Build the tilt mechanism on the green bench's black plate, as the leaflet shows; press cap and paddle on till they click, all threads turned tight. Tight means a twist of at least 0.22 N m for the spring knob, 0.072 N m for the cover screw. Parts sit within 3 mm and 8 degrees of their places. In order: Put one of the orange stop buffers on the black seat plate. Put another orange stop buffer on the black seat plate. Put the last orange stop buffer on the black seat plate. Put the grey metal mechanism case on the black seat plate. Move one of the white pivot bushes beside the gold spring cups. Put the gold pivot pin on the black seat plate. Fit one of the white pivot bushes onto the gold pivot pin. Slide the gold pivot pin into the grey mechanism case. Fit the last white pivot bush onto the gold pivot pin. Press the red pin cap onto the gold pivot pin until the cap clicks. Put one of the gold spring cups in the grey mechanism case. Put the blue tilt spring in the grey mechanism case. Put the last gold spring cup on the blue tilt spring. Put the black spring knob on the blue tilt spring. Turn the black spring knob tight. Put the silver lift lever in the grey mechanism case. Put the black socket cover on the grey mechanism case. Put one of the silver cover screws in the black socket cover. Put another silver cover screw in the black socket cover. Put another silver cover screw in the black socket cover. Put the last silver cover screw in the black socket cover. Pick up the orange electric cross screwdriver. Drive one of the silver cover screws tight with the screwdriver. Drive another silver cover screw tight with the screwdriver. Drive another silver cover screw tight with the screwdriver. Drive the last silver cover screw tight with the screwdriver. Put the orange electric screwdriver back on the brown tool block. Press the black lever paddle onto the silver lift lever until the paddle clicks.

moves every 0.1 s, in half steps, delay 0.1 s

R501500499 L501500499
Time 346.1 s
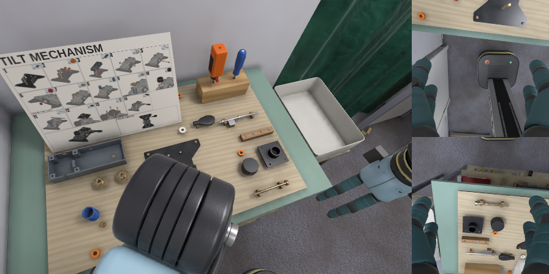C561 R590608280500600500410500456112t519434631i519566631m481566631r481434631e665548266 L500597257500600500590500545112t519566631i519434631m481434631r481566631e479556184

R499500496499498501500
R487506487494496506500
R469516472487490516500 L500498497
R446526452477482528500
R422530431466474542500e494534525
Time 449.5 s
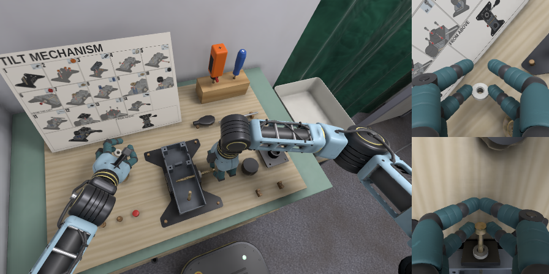C561 R529662311500600500535500406000t519493627i519505626m481514630r481486630e605610306 L454652316499559581572557460016t519516631i519484631m481483631r481517631e439608198

Rt500494502i500509503m500498499r500502499 L520502477476562558500m500510497
Rt500495502i500508503 L518502479477564557500
Rt500499500i500501500m500493497r500507497 L518504479480568554500
Rt500506498i500491496m500486494r500514494 L517504477480570551500
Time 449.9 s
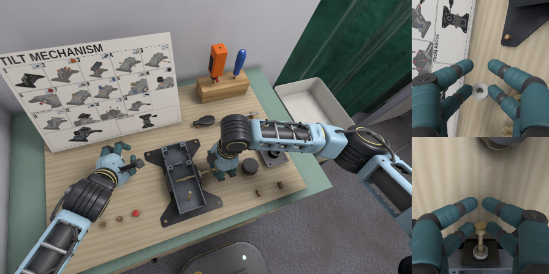C561 R529662311500600500535500406008t519488629i519512629m481515631r481485630e605610306 L457653312504571571529567431016t519516631i519484631m481483631r481517631e438604200

Rt500512495i500483492m500478490r500522490 L517502477483572548500m500511497r500489497
Ri500485493 L517502477483572545500
Rt500506497i500491496m500480491r500520491 L518502479484574544500
Rt500499500i500501500m500490496r500510496 L518504479486576540500
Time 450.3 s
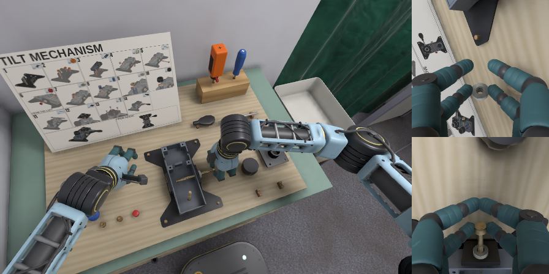C561 R529662311500600500535500406000t519493628i519505626m481514630r481486630e605610306 L460654308511580559478560423016t519516631i519484631m481483632r481517632e438603202

Rt500493502i500509503m500498499r500502499 L517504480489580537500m500512496r500489496
Ri500509503 L517504480489580534500
Rt500496501i500506502m500497499r500503499 L516504479490582533500r500488496
Rt500505499i500494498m500488496r500512496 L517504477491582528500
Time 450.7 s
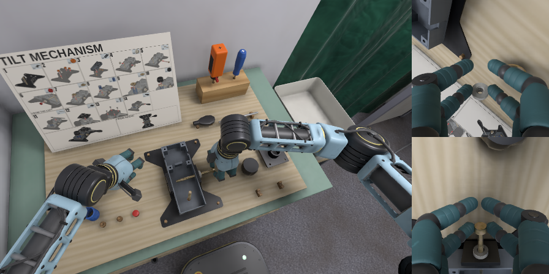C561 R529662311500600500535500406008t519488629i519512629m481515630r481485630e605610306 L463656304518587546432544441016t519516631i519484631m481483632r481517632e438603205

Rt500512496i500484493m500480491r500520491 L518504479494584525500
Rt500512495i500483492m500478490r500522490 L517504477494584523500m500513496
Ri500489495m500480491r500520491 L518504479496586518500m500513495r500488495
Rt500499500i500499500m500489496r500511496 L518504479499586516500
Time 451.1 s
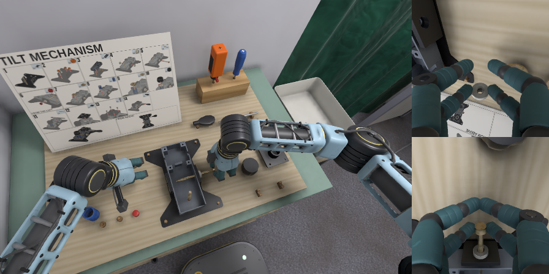C561 R529662311500600500535500406000t519494628i519505626m481514630r481486630e605610306 L466657300524592531406530482016t519516631i519484631m481483632r481517632e438604209

Rt500493502i500509503m500498499r500502499 L517504480500588511500
L516504479501588510500m500513495r500487495e504502527
Rt500496502i500506502m500497499r500503499 L517504477503588506500e504500527
Rt500504499i500495498m500488496r500511496 L518504479503586503500
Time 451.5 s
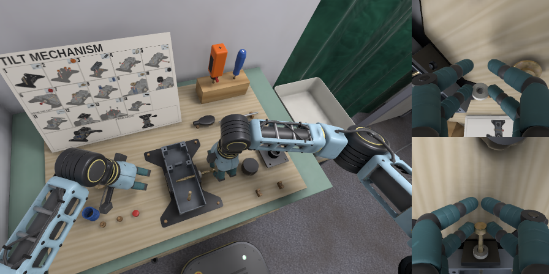C561 R529662311500600500535500406008t519488629i519512629m481515630r481485630e605610306 L469658297530594517409524533016t519516631i519484631m481483631r481517631e439604212

Rt500511495i500484493m500480491r500519491 L517504477504586499500
Rt500512495i500483492m500478490r500522490 L518506479506586494500m500514495
Rt500507497i500488495m500480491r500520491 L520508480508588492500r500486495
Rt500502499i500496498m500486494r500515494 L527510484507578490500
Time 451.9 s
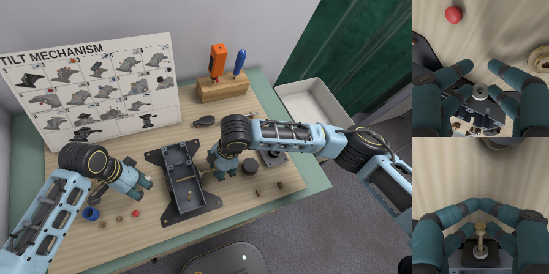C561 R529662311500600500535500406000t519494627i519505626m481514630r481486630e605610306 L472659293537593501438523575016t519516631i519484631m481483631r481517631e440606217

Rt500495502i500506503m500496499r500505499 L540518497507554493500m500514494
Rt500494502i500509503m500498499r500502499 L547522507504528496500
Ri500507502r500503499 L537518509501512499500
Rt500503499i500497498m500490496r500511496 Lr500485495
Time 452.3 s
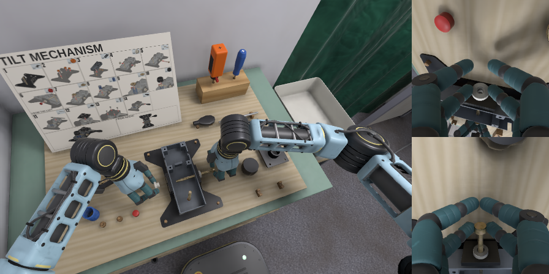C561 R529662311500600500535500406005t519489629i519510629m481515631r481485630e605610306 L478662292540591493465523591016t519516631i519484631m481483631r481517631e442609221

Rt500509496i500487494m500482492r500518492
Rt500511495i500483492m500478490r500522490
Ri500488494m500479490r500520490 Lm500515495
Rt500502500i500497499m500486494r500514494 Lr500484494
